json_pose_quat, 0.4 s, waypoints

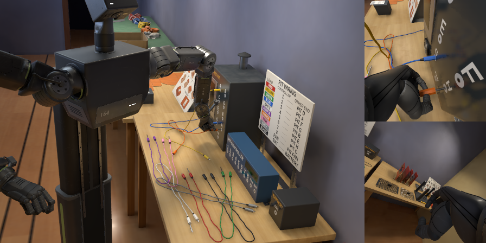R 298 -401 345, 31 14 -94, 85 40 34, 13, tips 14 22 91, 14 58 91, 6 37 62, -9 34 56, -18 33 50. L 3 723 98, 57 30 -77, 81 -38 45, 3, tips 12 -26 91, 16 -45 92, 5 -38 53, -9 -36 47, -19 -35 43. Base. Camera 1070 -787 994, -59 69 -42, 74 67 5
{"right": {"position": [0.298, -0.401, 0.345], "rotation": [0.095, 0.529, 0.831, 0.146], "gripper": 0.013, "thumb": [0.014, 0.022, 0.091], "index": [0.014, 0.058, 0.091], "middle": [0.006, 0.037, 0.062], "ring": [-0.009, 0.034, 0.056], "little": [-0.018, 0.033, 0.050]}, "left": {"position": [0.003, 0.723, 0.098], "rotation": [0.047, 0.759, 0.554, 0.339], "gripper": 0.003, "thumb": [0.012, -0.026, 0.091], "index": [0.016, -0.045, 0.092], "middle": [0.005, -0.038, 0.053], "ring": [-0.009, -0.036, 0.047], "little": [-0.019, -0.035, 0.043]}, "base": [0.000, 0.000, 0.000]}

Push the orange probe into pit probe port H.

{"right": {"position": [0.298, -0.400, 0.346], "rotation": [0.094, 0.529, 0.831, 0.146], "index": [0.014, 0.057, 0.091], "little": [-0.018, 0.033, 0.049]}, "left": {"position": [0.004, 0.729, 0.098], "rotation": [-0.091, 0.796, 0.528, 0.282], "gripper": 0.000, "thumb": [0.017, -0.044, 0.081], "index": [0.020, -0.027, 0.079], "little": [-0.018, -0.035, 0.043]}, "base": [-0.001, 0.000, 0.000]}
